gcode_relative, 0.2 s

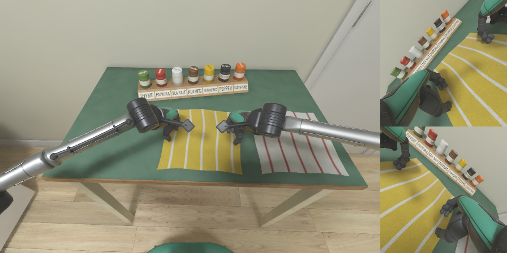R 484 -149 16, 0 0 -100, 99 15 0, 35, tips 14 21 125, 23 72 125, 6 72 125, -10 40 66, -22 39 60. L 497 64 17, 1 0 -100, -96 27 -1, 35, tips 14 -21 124, 24 -72 125, 6 -72 125, -10 -40 66, -22 -39 60. Base. Head 0 44. Camera 132 0 498, 63 0 -77, 0 -100 0

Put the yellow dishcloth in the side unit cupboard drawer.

T1 G91 G1 X-0.8 Y-0.5 Z-2.6 A0.0 B0.0 C0.0 S35.2
T2 G91 G1 X0.2 Y0.0 Z-2.9 A0.0 B0.0 C0.0 S35.4
